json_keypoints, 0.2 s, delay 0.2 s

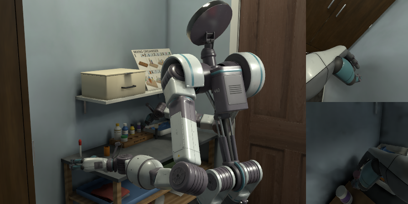R 918 -60 63, 45 46 -77, 73 -69 1, 26, tips 21 26 153, 22 90 154, 9 54 93. L 332 614 98, 91 38 -18, 37 -93 -9, 22, tips 21 -37 154, 30 -80 155, 6 -79 155. Base. Camera -1296 1068 718, 86 -47 -19, -48 -88 0
{"right": {"points": [864.8, -115.6, 155.1, 901.5, -44.7, 62.6, 935.0, -76.2, 63.2], "thumb": [21.4, 25.6, 152.8], "index": [22.3, 89.9, 154.2], "middle": [8.5, 54.2, 92.7]}, "left": {"points": [223.4, 568.8, 119.1, 340.2, 594.7, 96.1, 324.7, 633.7, 99.7], "thumb": [21.5, -36.8, 153.6], "index": [29.7, -79.6, 154.8], "middle": [5.7, -78.9, 154.9]}, "base": [0.0, 0.0, 0.000]}

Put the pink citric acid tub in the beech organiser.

{"right": {"points": [864.6, -115.6, 155.0, 903.9, -47.1, 62.6, 932.2, -73.8, 63.1], "thumb": [21.6, 31.0, 152.8], "index": [22.4, 85.5, 154.2], "middle": [8.5, 54.2, 92.8]}, "left": {"points": [223.6, 569.0, 119.0, 340.4, 594.8, 96.0, 324.9, 633.9, 99.6], "thumb": [21.5, -36.7, 153.7], "index": [29.7, -79.4, 154.9], "middle": [5.7, -78.1, 154.6]}}
